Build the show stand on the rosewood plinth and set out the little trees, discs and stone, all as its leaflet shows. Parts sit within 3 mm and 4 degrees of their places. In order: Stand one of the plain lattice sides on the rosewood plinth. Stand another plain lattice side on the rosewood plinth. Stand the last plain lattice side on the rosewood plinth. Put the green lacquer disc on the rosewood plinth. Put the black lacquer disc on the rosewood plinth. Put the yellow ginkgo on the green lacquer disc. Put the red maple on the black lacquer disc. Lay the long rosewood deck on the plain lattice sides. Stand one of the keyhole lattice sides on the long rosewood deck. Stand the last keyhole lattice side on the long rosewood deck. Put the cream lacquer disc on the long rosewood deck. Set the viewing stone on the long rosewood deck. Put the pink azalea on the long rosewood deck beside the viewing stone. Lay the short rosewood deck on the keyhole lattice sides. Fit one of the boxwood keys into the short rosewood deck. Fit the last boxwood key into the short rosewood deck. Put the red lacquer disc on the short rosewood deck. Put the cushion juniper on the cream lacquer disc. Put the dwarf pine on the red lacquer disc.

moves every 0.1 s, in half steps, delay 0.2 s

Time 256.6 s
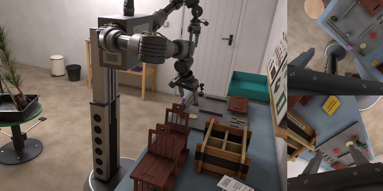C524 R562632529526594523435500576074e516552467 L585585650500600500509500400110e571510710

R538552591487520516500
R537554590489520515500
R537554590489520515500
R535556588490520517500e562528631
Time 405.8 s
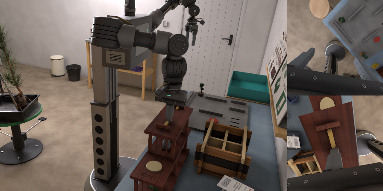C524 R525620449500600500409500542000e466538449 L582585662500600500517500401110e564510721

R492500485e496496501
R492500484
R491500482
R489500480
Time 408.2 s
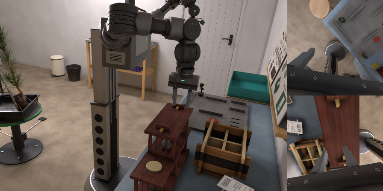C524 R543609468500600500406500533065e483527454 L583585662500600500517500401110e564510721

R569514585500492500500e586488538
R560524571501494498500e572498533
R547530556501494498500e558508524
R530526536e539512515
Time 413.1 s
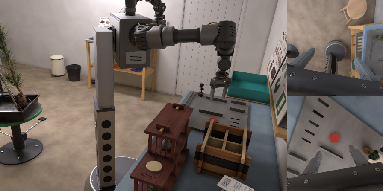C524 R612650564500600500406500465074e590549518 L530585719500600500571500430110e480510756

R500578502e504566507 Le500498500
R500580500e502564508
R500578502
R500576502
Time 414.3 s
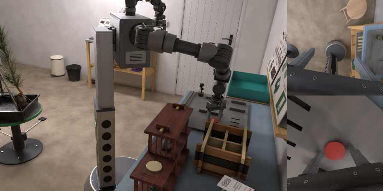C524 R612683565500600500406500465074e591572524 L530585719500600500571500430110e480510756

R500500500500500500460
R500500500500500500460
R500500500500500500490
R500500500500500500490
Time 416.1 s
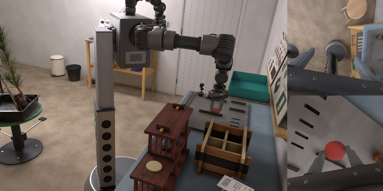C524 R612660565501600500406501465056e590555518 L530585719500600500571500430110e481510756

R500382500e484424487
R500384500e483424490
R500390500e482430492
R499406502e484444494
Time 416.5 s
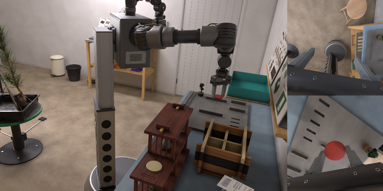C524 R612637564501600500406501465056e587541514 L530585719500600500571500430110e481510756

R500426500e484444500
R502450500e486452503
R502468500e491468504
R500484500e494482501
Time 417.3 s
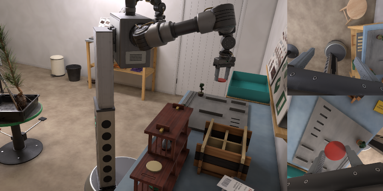C524 R612617565500600500406500465056e583527515 L530585719500600500571500430110e481510756

B500500488
B500500475
R499500496 L501500498 B500500460
B500500448
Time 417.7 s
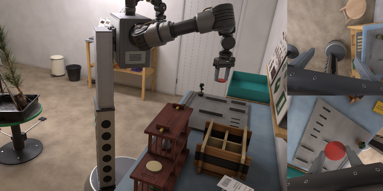C524 R611617560500600499405500468056e580527511 L533585717500600500569499427110e485510755

L502498493 B500500437
B500500430
R499500496 B500500423
L500500500 B500500422
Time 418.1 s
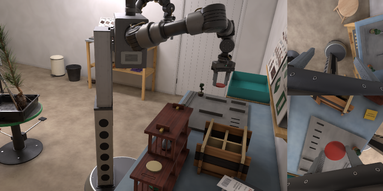C524 R598617532500600500401500488056e562527493 L554585701500600500553500415110e510510750

B500500421
B500500422
R498498500500502500500 B500500426
B500500433
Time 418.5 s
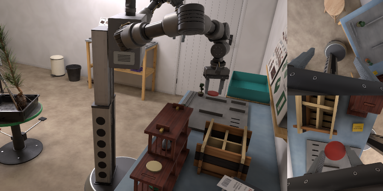C524 R581617508500600500400500507056e534527474 L571585682500600500536500407110e541510737

R499500502500500500500 B500500443
R501500504 B500500454
L499500504 B500500466
B500500480
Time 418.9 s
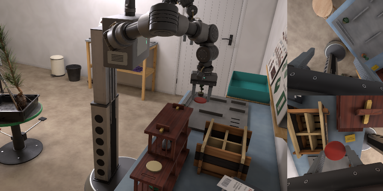C524 R562617490500600500403500525056e510528465 L581585664500600500519500402110e561510722

R503498503 L499500504
L499500504
hold
hold
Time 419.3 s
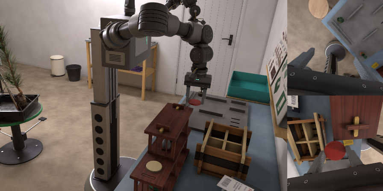C524 R558617487500600500404500528056e505527464 L583585660500600500516500401110e565510719

hold
hold
R497488497500498500500
R492476492500494500500
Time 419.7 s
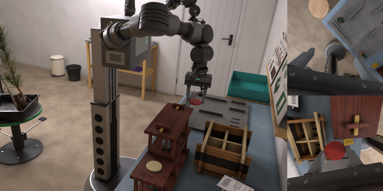C524 R558617487500600500404500528056e506527464 L583585660500600500516500401110e565510719

R475464475500486500500
R458462457500476500500
R442474443500466500500
R436490434500462500500
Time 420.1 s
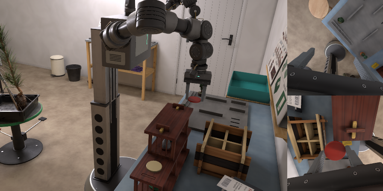C524 R555611483500600500402500519056e499525462 L583585661500600500516500401110e565510719

R433500431500460500500
R435502432500460500500e425508474
R438506435500462502500
R441512439500462502500
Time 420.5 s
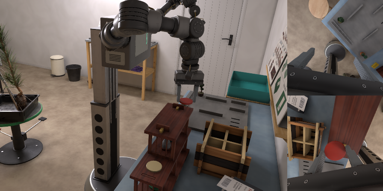C524 R540610468500600500401501489056e484526455 L583585660500600500516500401110e565510719

R447514447498468500500
R456514456498474500500
R469510469498482500500
R482506480500488500500
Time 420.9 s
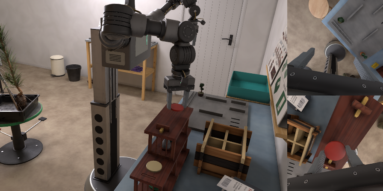C524 R531612459500600500404500470056e473530452 L583585660500600500516500401110e565510719

hold
hold
hold
hold
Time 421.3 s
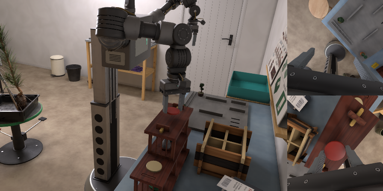C524 R529613456500600500406500465056e470531451 L583585660500600500516500401110e565510719

hold
hold
R498512500
R496524501
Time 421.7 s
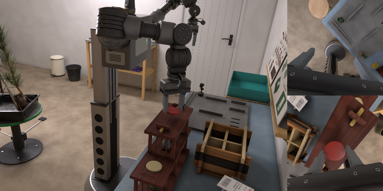C524 R529613456500600500406500465056e470531451 L583585660500600500516500401110e565510719

R496534501
R496534501
R498528500
R498518500
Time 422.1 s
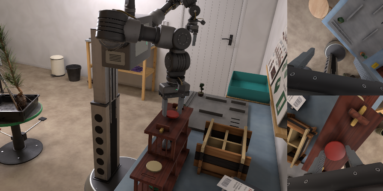C524 R528619457500600500406500465056e470534450 L583585660500600500516500401110e565510719

R500508500
hold
hold
hold
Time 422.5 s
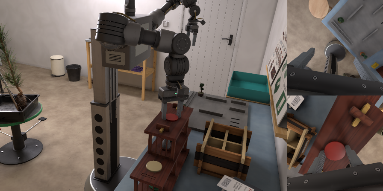C524 R528621457500600500406500465056e470535450 L583585660500600500516500401110e565510719

R500502498500500500514
hold
hold
R500502500
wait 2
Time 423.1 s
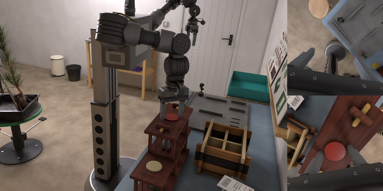C524 R528621456500600500406500465070e470535450 L583585660500600500516500401110e565510719

R500486502e499486502
R502472508500502500494
R510454531498508499500
R519450559498516499500
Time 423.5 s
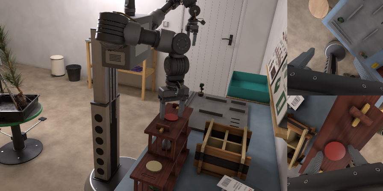C524 R528618457500600500406500466070e470533450 L583585660500600500516500401110e565510719

R529458588496522499500
R533474605496526499500e565460527
R538490616496530499500e581460533
R538500616496530499500
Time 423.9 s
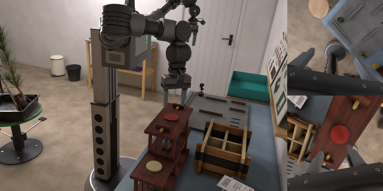C524 R534611474501600496402500481064e477527453 L583585660500600500516500401110e565510719

R538514616496530501500
R535528611496530501500
R535540611496530501500e616496559
R534544609496528499500e616502567
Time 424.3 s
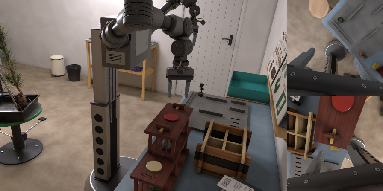C524 R540613494500600493400500499064e497522462 L583585660500600500516500401110e565510719

R534546607496528499500e616512575
R531548606496528501500e612522581
R531554606496528501500e609532588
R533556603496528501500e600538592
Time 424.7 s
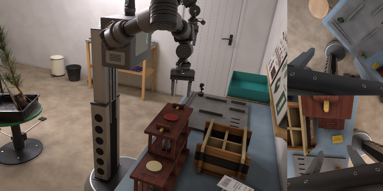C524 R548623518497599489402500521064e520524477 L583585660500600500516500401110e565510719

R532556601496526501500e591540596
R530556602496526501500
R531556604496526501500
R530556602496528501500
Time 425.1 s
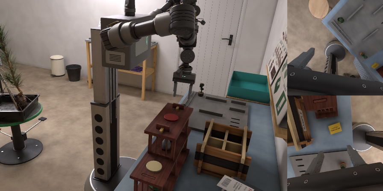C524 R554635538494599487408500538064e539532496 L583585660500600500516500401110e565510719

R530558602496528501500
R530556600496526501500
R530556600496526501500
R529552596496524501500e528552602
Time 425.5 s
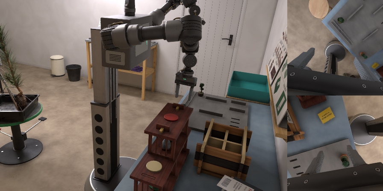C524 R559644555491598485415500553064e551544516 L583585660500600500516500401110e565510719

R526546584499522502500e518542594
R522538569498518500500e511534576
R514528548498512500500e507532550
R507516529500508500500e502520531
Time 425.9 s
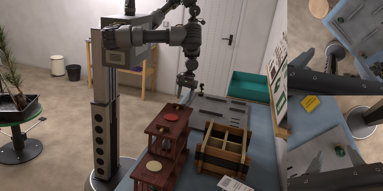C524 R565655573486598485425500566064e555553535 L583585661500600500516500401110e565510719

R503506514e501506512
Re500502502
hold
hold
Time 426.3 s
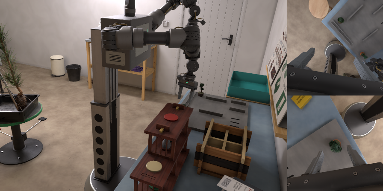C524 R565656576486598485427500568064e555555539 L583585660500600500516500401110e565510719

hold
R500512498
R499528496
R499542496498498500500
R500546498
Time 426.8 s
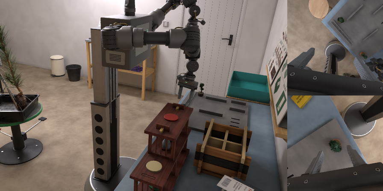C524 R565658576486598485427500568064e555557539 L583585660500600500516500401110e565510719

R500548500
R500546500500500498500
R500546498
R500544498
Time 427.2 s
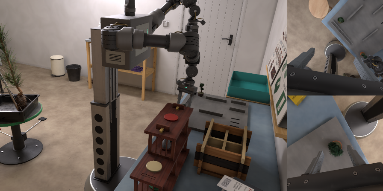C524 R565666576486598484426500567064e555565541 L583585660500600500516500401110e565510719

R500544500
R500542500e495544503
R500536500
R500528498
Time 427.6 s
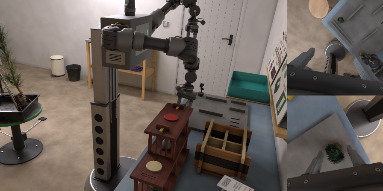C524 R566675576486598484426501567064e554572543 L583585660500600500516500401110e565510719

hold
R500506500
hold
R498500500500500500460
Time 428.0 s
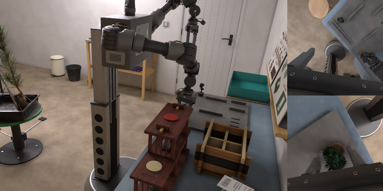C524 R566680576486598484426501567064e554575543 L583585660500600500516500401110e565510719

R498500500500500500460
R500500500500500500460
R500500500500500500460
R500498498500500500460
R500498498500500500490
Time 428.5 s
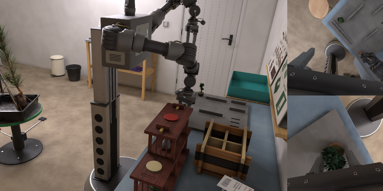C524 R566680576486598484426501567044e554576543 L583585660500600500516500401110e565510719

R500500500500500500490
R500500500500500500490
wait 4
R500486500
R497470497500498500500
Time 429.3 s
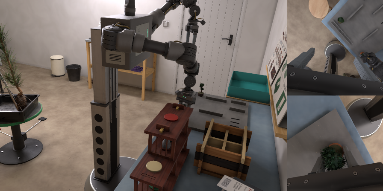C524 R566680575486598484426501567043e554576543 L583585660500600500516500401110e565510719

R493446479500488500500
R486428460500478500500
R481414441500468500500
R478408431500464502500
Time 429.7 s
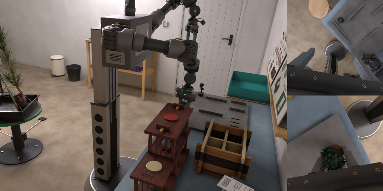C524 R564671572488598483421501562043e555568537 L583585661500600500516500401110e565510719

R475408428500462502500e490412430
R475406426499460502500e485406432
R475408426498458500500e477392444
R475412428499460502500e470390448
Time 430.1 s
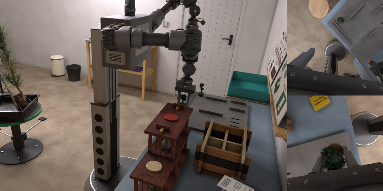C524 R559651557493598481407501537043e553551523 L583585660500600500516500401110e565510719

R475420426499460502500e464402441
R475430426500460502500e459424436
R476440423500458500500
R477450425500460500500
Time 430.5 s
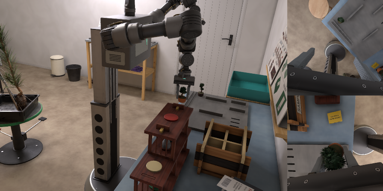C524 R555637544498598479401501513043e546532511 L583585661500600500516500401110e565510719

R475454426498460500500
R475454428499460502500
R475454428498458500500
R475456428500460500500
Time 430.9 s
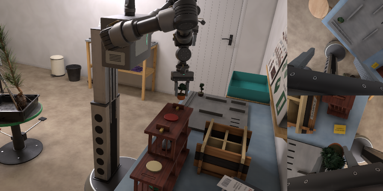C524 R550627528504598479402500482043e536523497 L583585660500600500516500401110e565510719

R475456426500460500500e423464427
R475456428500460502500
R475454428498458500500
R475456428498460500500
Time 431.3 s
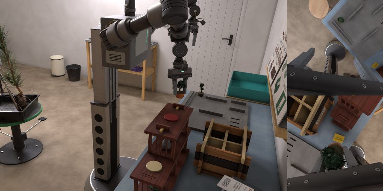C524 R546619516509598481409501459043e521516482 L583585660500600500516500401110e565510719

R475454428500460500500
R475454428500460500500
R475458428500458500500
R475464428498458500500e392508449
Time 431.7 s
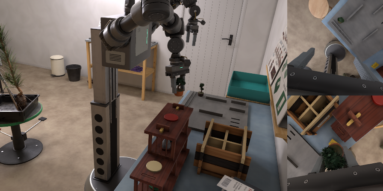C524 R541610502514598484424501435043e501514468 L583585660500600500516500401110e565510719

R475474428498458500500e395518453
R473484428498460500500
R476494430500460500500
R476502430500460500500
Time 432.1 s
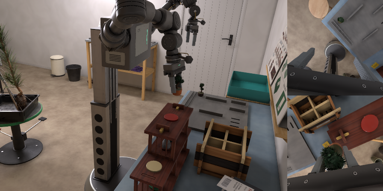C524 R535605486518598489447500415043e480518458 L583585660500600500516500401110e565510719

R475504428498458500500
R473504428498458500500
R474502430498458500500
R474502430500460500500e437538489
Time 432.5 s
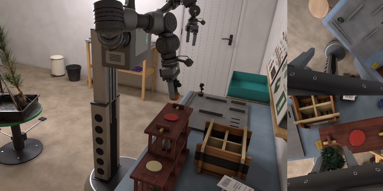C524 R530605472520598495473500404043e464529451 L583585660500600500516500401110e565510719

R476502430498460500500
R476502430498460500500
R474502430498458500500
R474502430500458500500
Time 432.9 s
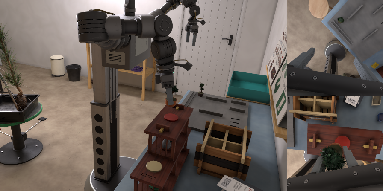C524 R526606458521598500500500400043e453536449 L583585660500600500516500401110e565510719

R473502428500458500500
R473502428498458500500
R473500428498458500500e490502501
R474500430498460500500e499490502
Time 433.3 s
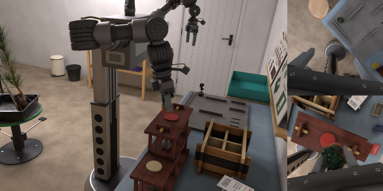C524 R520606444520598506529500404043e447541449 L583585660500600500516500401110e565510719

R474500430498460500500e505484503
R474504430498460500500e515482502
R474508430498458500500
R474516430498460500500
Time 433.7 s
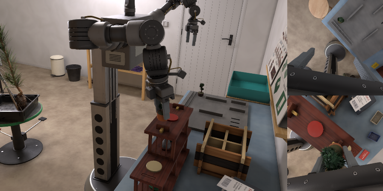C524 R515607430518598511553500415043e448539449 L583585660500600500516500401110e565510719

R477546442500466500500
R484576454500474500500
R489602474498484500500e518544489
R498606490e503560489
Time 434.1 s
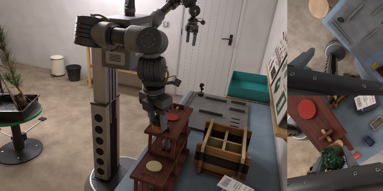C524 R511617419515598515570500429043e454539449 L583585660500600500516500401110e565510719

R498596500e496562491
R499580502e499550494
R500552502
R500532502
